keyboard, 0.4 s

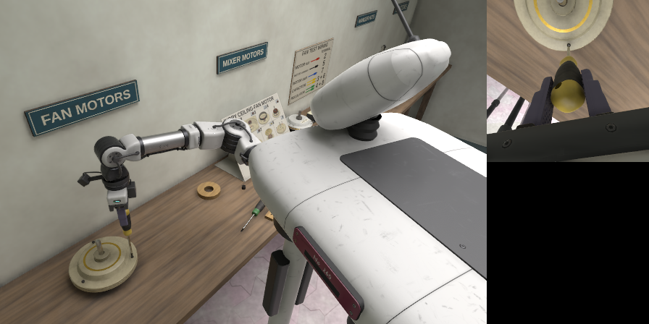R -317 689 687, -1 100 -2, -26 2 96, 33. Base. Camera 919, 3 57 82, 100 -5 0

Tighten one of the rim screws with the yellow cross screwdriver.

> r1 q45 x10
